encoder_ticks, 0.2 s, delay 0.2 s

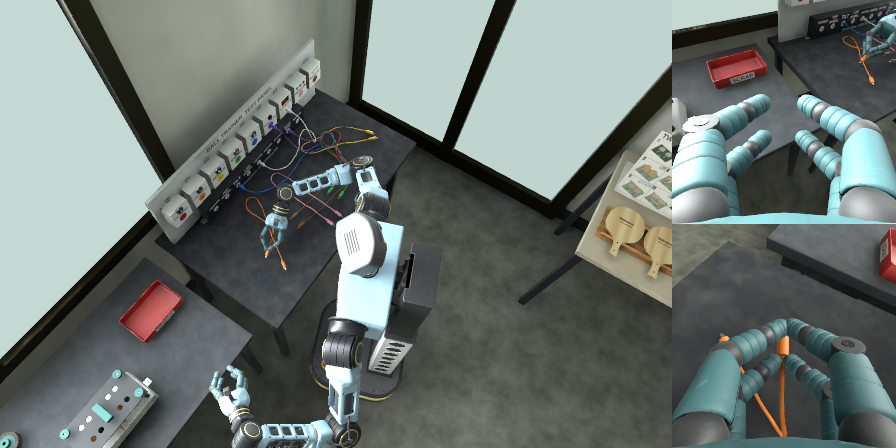R joints 17 61 -35 106 111 -55 4, 433 -151 87, 12 82 -56, 98 0 21, 0, tips 19 -3 130, 19 7 131, -19 6 131, -19 -10 132. L joints -19 38 48 119 105 -85 41, 402 358 255, 59 -69 -42, -76 -65 0, 22, tips 19 19 131, 19 -19 131, -19 -19 131, -19 19 131. Torso joints 663. Base. Camera 64 518 1731, 8 -45 -89, -98 -22 3
2242,2737,1647,3254,3310,1427,2094,0,19,-3,130,19,7,131,-19,6,131,-19,-10,132,1834,2484,2598,3403,3237,1082,2516,22,19,19,131,19,-19,131,-19,-19,131,-19,19,131,663,0,0,2048

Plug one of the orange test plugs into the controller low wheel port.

2176,2881,1626,3437,3017,1689,2455,0,19,18,117,19,-26,108,-19,-25,109,-19,25,108,1834,2484,2598,3403,3236,1083,2517,22,19,19,131,19,-20,131,-19,-19,131,-19,20,131,663,0,0,2048
